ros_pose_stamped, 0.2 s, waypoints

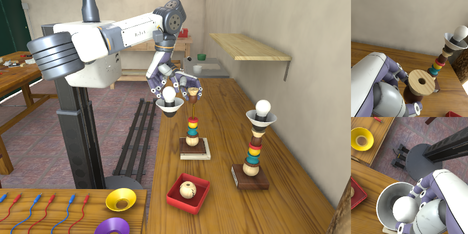R 451 -315 324, 50 -1 -86, -86 2 -50, 25, tips 15 19 124, 15 72 125, 7 45 63, -10 43 56, -22 42 51. L 521 -156 251, 26 -78 -57, -95 -32 0, 17, tips 15 -24 124, 15 -68 125, 7 -45 63, -10 -43 56, -22 -42 51. Base. Camera 576 -1014 588, -13 89 -45, 99 15 1
right_pose: {position: {x: 0.4505, y: -0.3145, z: 0.3236}, orientation: {x: -0.673, y: 0.692, z: -0.186, w: 0.183}}
right_gripper: {position: 0.0248}
right_thumb: {thumb_x: 0.0152, thumb_y: 0.0189, thumb_z: 0.1243}
right_index: {index_x: 0.0155, index_y: 0.0725, index_z: 0.1252}
right_middle: {middle_x: 0.0067, middle_y: 0.0448, middle_z: 0.0631}
right_ring: {ring_x: -0.0100, ring_y: 0.0428, ring_z: 0.0558}
right_little: {little_x: -0.0221, little_y: 0.0421, little_z: 0.0509}
left_pose: {position: {x: 0.5214, y: -0.1558, z: 0.2506}, orientation: {x: 0.720, y: -0.518, z: 0.376, w: 0.269}}
left_gripper: {position: 0.0173}
left_thumb: {thumb_x: 0.0148, thumb_y: -0.0239, thumb_z: 0.1244}
left_index: {index_x: 0.0147, index_y: -0.0677, index_z: 0.1251}
left_middle: {middle_x: 0.0066, middle_y: -0.0447, middle_z: 0.0628}
left_ring: {ring_x: -0.0099, ring_y: -0.0428, ring_z: 0.0560}
left_little: {little_x: -0.0219, little_y: -0.0417, little_z: 0.0507}
base: {forward: 0.0000, left: 0.0000, turn_left: 0.000}

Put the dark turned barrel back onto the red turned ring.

right_pose: {position: {x: 0.4511, y: -0.3140, z: 0.3233}, orientation: {x: -0.673, y: 0.692, z: -0.186, w: 0.183}}
right_gripper: {position: 0.0106}
right_thumb: {thumb_x: 0.0162, thumb_y: 0.0342, thumb_z: 0.1215}
right_index: {index_x: 0.0170, index_y: 0.0578, index_z: 0.1217}
right_middle: {middle_x: 0.0067, middle_y: 0.0449, middle_z: 0.0631}
right_ring: {ring_x: -0.0101, ring_y: 0.0430, ring_z: 0.0556}
right_little: {little_x: -0.0212, little_y: 0.0404, little_z: 0.0514}
left_pose: {position: {x: 0.5218, y: -0.1559, z: 0.2479}, orientation: {x: 0.724, y: -0.514, z: 0.368, w: 0.277}}
left_gripper: {position: 0.0023}
left_thumb: {thumb_x: 0.0159, thumb_y: -0.0376, thumb_z: 0.1210}
left_index: {index_x: 0.0173, index_y: -0.0542, index_z: 0.1214}
left_middle: {middle_x: 0.0066, middle_y: -0.0439, middle_z: 0.0634}
left_ring: {ring_x: -0.0099, ring_y: -0.0423, ring_z: 0.0561}
left_little: {little_x: -0.0213, little_y: -0.0411, little_z: 0.0512}
base: {forward: -0.0001, left: 0.0006, turn_left: 0.000}
